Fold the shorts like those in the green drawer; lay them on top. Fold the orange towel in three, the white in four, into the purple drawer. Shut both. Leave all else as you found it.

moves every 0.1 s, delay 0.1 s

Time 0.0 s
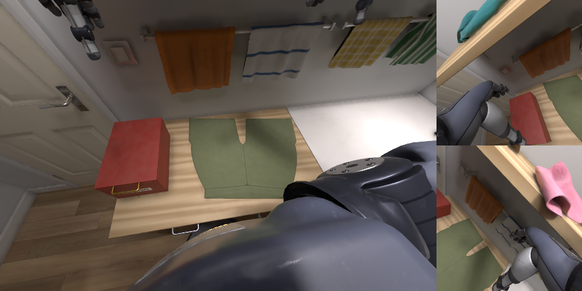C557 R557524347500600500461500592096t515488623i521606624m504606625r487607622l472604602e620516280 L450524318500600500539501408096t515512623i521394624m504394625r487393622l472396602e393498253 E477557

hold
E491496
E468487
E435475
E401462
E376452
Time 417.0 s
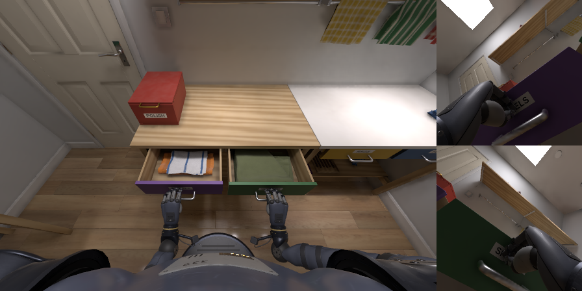C552 R556665312501534594501406534000t513541624i522548624m504550625r487551622l473552610e607615242 L455665315501533594500594467000t514459624i521450624m504450625r488449622l473447610e434625201 E500552

R501502534i501503501 L500502532i501498501
R501502534 L500502532
R501502534 L500503532i501497501
R501502534 L500503532
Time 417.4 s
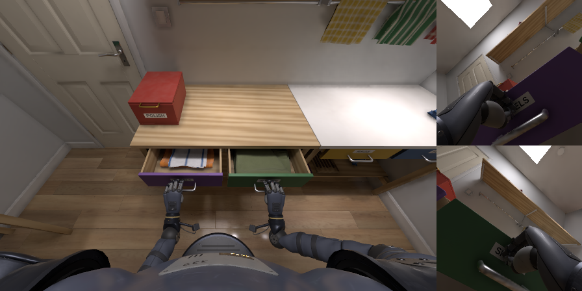C552 R556665321501534594501406534000t513540624i522548624m504550625r487551622l473552610e606616246 L455665324501533594500594467000t514459623i521451624m504450625r488449622l473447610e434629209 E500552

R500502534 L500503532
R500503534i501504501 L500502532t500497499
R500502534t500503498 L500502532
R501502534 L500503532
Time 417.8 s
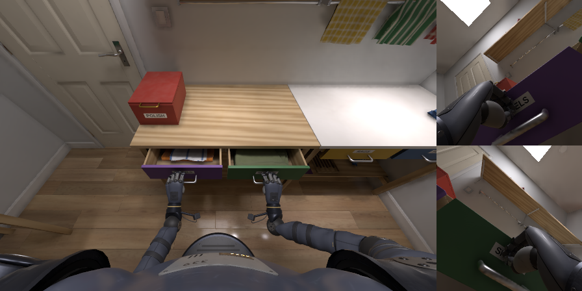C552 R556665333501534594501406534000t513541623i522548624m504550625r487551622l473552610e604616251 L455665336501534594500594466000t514459623i521451624m504450624r488449622l473447610e435631217 E500552

R501502534 L500503532
R500502534 L500503532
R500502534 L500503532
R500502534t500503499 L500503532i501496502
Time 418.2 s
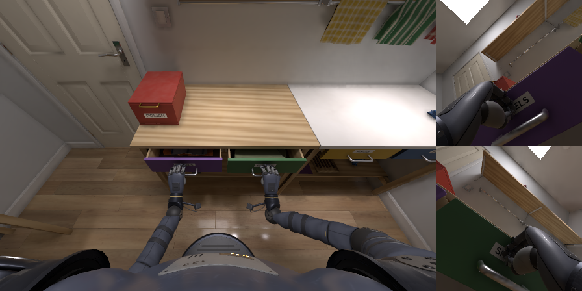C552 R556665344501534594501406534000t513540623i522548624m504549624r487551622l473552610e601617256 L455665346501533594500594467000t514459623i521450624m504450624r488449622l473447610e436633226 E500552

R501502533 L500503531
R500502531 L500503529
R500503528 L500503527
R500503525 L500503524t500498499
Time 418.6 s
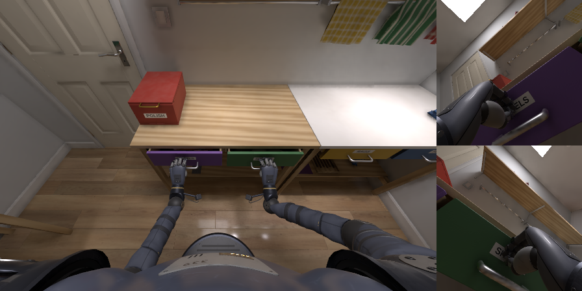C552 R557665354501534594501406534000t513540623i522548624m504549624r487551622l473552610e598618261 L455665356501533594500594467000t514459623i522451624m504450625r488449622l473447610e437634235 E500552

R500502523t500502499 L500503521
R500502521 L501503519
R501502518i501505502 L501503517
R501503516 L500503515
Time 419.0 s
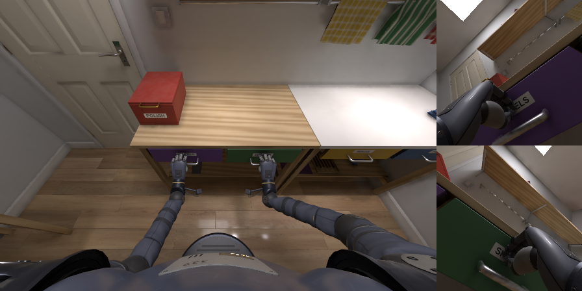C552 R557665360501534594501406534000t513540623i522548623m504549624r487551622l473552610e595618265 L455665362501533594500594467000t513460623i522451624m504450625r488449622l473447610e438634242 E500552

R500503514 L500503513
R500502513 L500503511t501497499
R500502512 L500503510
hold
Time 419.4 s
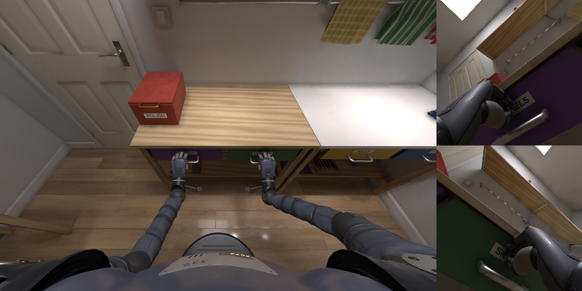C552 R557665362501534594501406534000t513540622i522548624m504549624r487551622l473552610e594618266 L455665364501533594500594467000t514460623i522451624m504450624r488449622l473447610e438634245 E500552

hold
hold
R501503509 L500503508
R501503511 L500503509
R501502512 L500503510
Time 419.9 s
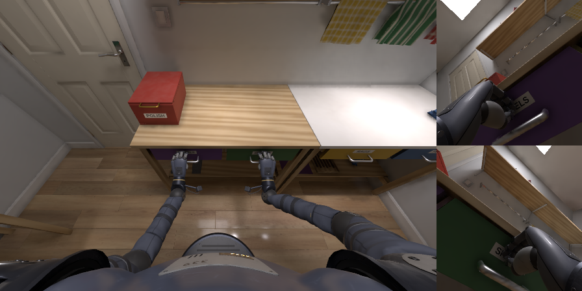C552 R557665363501534594501406534000t513540622i522548624m504549624r487551622l473552610e593618267 L455665365501534594500594466000t514460623i522451624m504450624r488449622l473447610e438634245 E500552

R501502512 L500503510
R500503512 L500503509
R500503512 L500503509
R500502512 L500503509
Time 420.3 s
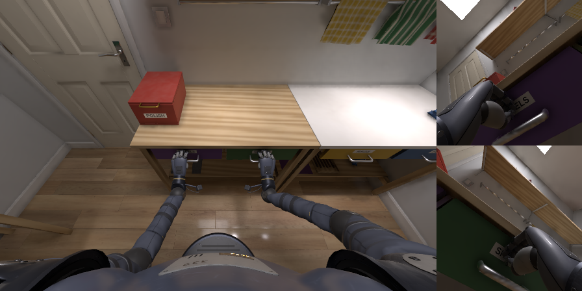C552 R557665365501534594501406534000t513540622i522548624m504549624r487551622l473552610e593618268 L455665366501534594500594466000t514460623i522451624m504450624r488449622l473447610e439634247 E500552

R501502511 L500503510
R501503510
hold
hold
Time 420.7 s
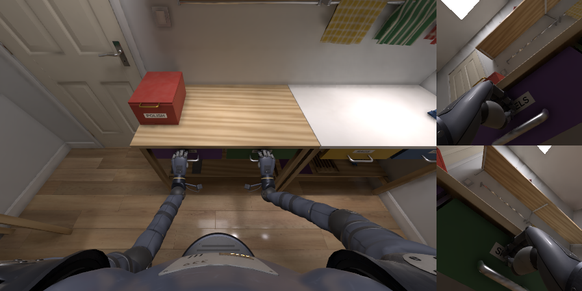C552 R557665366501534594501406534000t513540622i522548624m504549624r487551622l473552610e592618268 L455665367501534594500594466000t514460623i522451624m504450624r488449622l473447610e439634248 E500552

R500502503 L500503502
R500502497 L500502496
R500501492t501503500i501503502e506497497 L500501491
R500499486i500502501 L500500485
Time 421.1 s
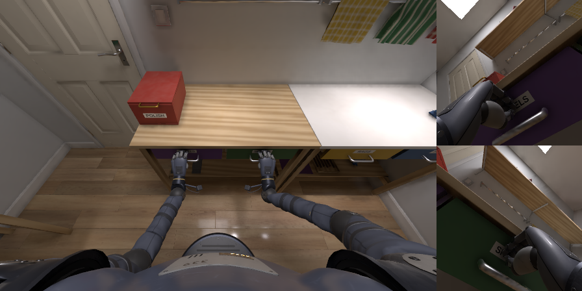C552 R557666363501534594501406534000t513541622i523551625m504550625r487551622l473552610e593618266 L455665364501534594500594466000t514459623i522447625m504449625r488449622l473447610e438634244 E500552

R500498478t501514495i499493497m501497498 L500499478t501486495i499507497m500503498
R500499473t502526487i498485493m501493496 L500498473t503474487i498514493m501507496
R500498471t503528484i497484492 L500498471t503472485i498516492m501508496
R500498471t502521489i496489495m500494497l500501500 L500498471t503479489i498512495m500506497
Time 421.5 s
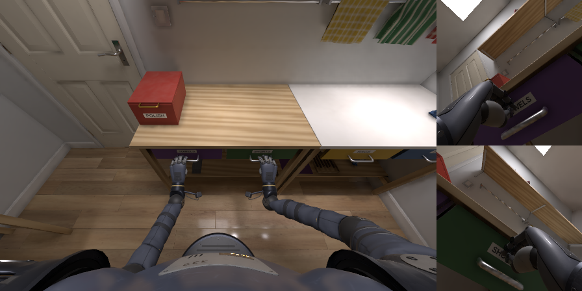C552 R557665354501534594501406534000t514549620i525546623m504551625r487551622l473552610e597617262 L455665355501534594500594466000t514453621i523449624m504450624r488449622l473447610e438634236 E500552

R500496473499500500500t500507496i497498499m500497498r500503500l500503500 L500496473499501500500t501491494i497505497m500502498r500497500l500497500
R500494476498500500500t500493501i502506502m500502499r500505500l500505500 L500494476498501500500t498510503i497493502m499497500r500495500l500495500
R500493477497500500500t498474504i501521504m499515502r500513500l500511500 L500493477497500500500t498530506i499479504m499482502r500487500l499486500
R500493477497500500500t498481504i502517504m500506501r500505500l500505500 L500493477497500500500t498524506i501485504m500492501r500494500l500494500
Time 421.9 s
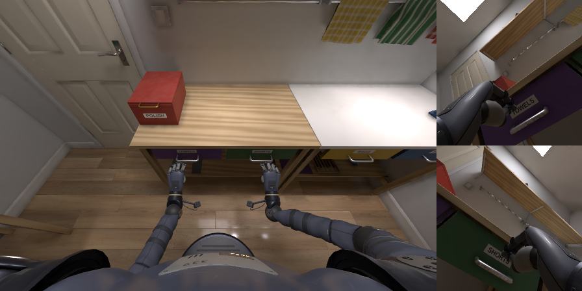C552 R557663343502536593501407536000t513550619i523548624m504553624r487555622l473556610e603616255 L455663344501536593499593464000t514446617i523451623m504448624r488446622l473443609e436633224 E500552

R500492477497500500500t499476503i500518502m500511500r500511500l500509500 L500492477497500500500t498531506i502482504m500489501r500491500l501492500
R500492478497499500500t500493501i499505500m501502499r500503500l500505499 L500493477497500500500t499513502i500494501m501497500r500496500l500497500
R500493481497499500500t501489500i498510499m500511499r500510500l500511500 L500493480497500500500t500513501i499489500m500489500r500490500l500489500
R500494483498500500500t501497501i498503499m500504500r500504500l500506500 L500494483498500500500t501503501i498497499m500495500r500495500l500495500
